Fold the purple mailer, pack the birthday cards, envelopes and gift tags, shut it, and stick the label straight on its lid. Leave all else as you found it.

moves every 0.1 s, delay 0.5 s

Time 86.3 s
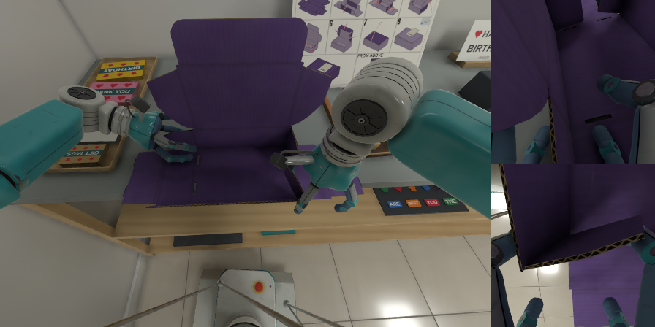C555 R536587292500600504567497574094t500446623i554500623m500553623r446500623e590537242 L468586322590543497521450416062t500538623i538500624m500462623r463500624e424536257 E503556

R500498499
hold
hold
R502493497
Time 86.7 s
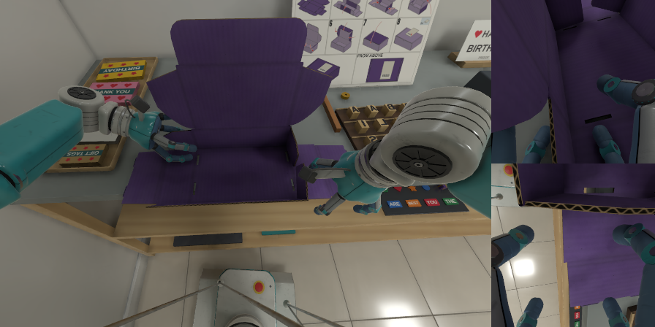C555 R545586292499597522567484573094t500446623i554500623m500553623r446500623e601536233 L468586322590543498521451416062t500538623i538500624m500462623r463500624e424536257 E503556

R505484492499500500500
R505481499500499500500
R501483515502497499500
R498485527504496499500 Li499500500
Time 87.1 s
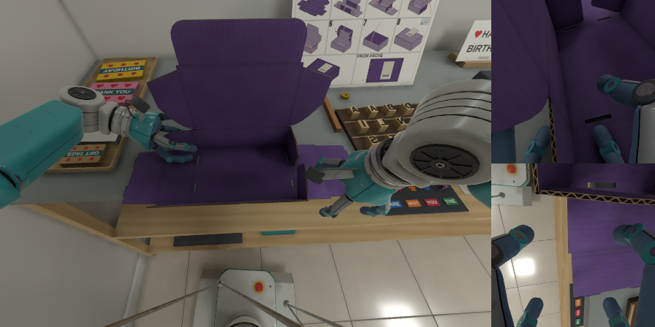C555 R546584290499597522567484573094t500446623i554500623m500553623r446500623e602536233 L468586322590543497521451416062t500538623i538500623m500462623r463500624e424536257 E503556

R496485530505495499500
R497489523
hold
hold
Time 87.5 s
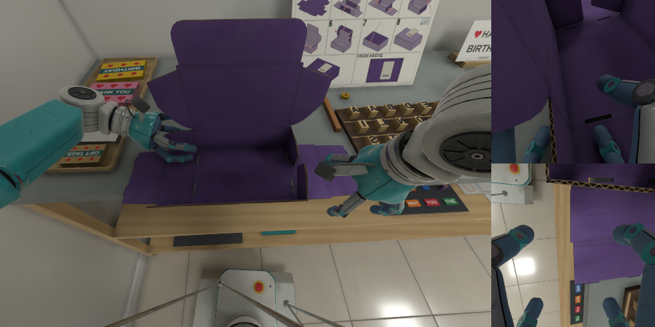C555 R548578290499597523566484573094t500446623i554500623m500553623r446500623e604535233 L468586322590543498521451416062t500538623i538500623m500462623r463500624e424536257 E503556

R500499500
hold
hold
hold
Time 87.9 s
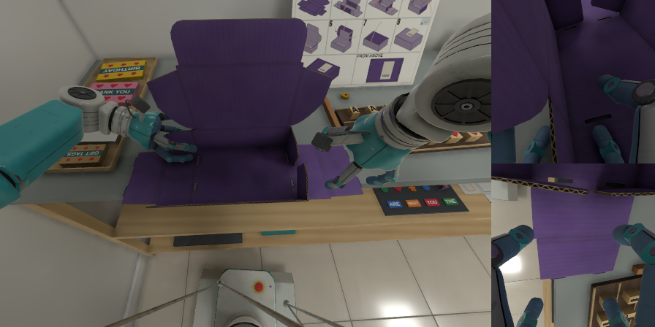C555 R547573300499596527562479576094t500446623i554500623m500553623r446500623e603533241 L468586322590543497521451416062t500538623i538500623m500462623r463500624e424536257 E503556

R500499501500499500500
hold
Li499500501r476500498
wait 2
R509511486509503501500t500505500i494500500m500496500r505500500 Li499500500
R519523472519505502500
